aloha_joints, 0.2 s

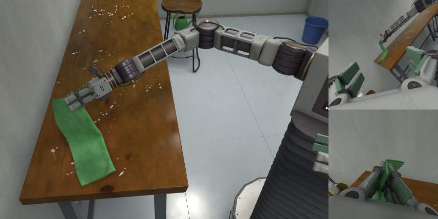R joints 108 89 -112 81 -136 15 74, 682 -776 176, 92 -32 -24, -40 -81 -42, 5. L joints 19 25 -19 140 -104 58 -38, 416 -31 243, 25 -97 -7, -91 -21 -36, 112. Torso joints 389. Camera 1063 -24 854, -57 -47 -68, -64 77 0
[0.327, 0.439, -0.324, 2.445, -1.818, 1.006, -0.666, 1.00, 1.887, 1.556, -1.955, 1.409, -2.366, 0.255, 1.290, 0.04, 0.389]

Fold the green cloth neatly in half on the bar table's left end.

[0.327, 0.439, -0.324, 2.445, -1.818, 1.006, -0.666, 1.00, 1.902, 1.569, -1.941, 1.387, -2.210, 0.255, 1.120, 0.06, 0.389]
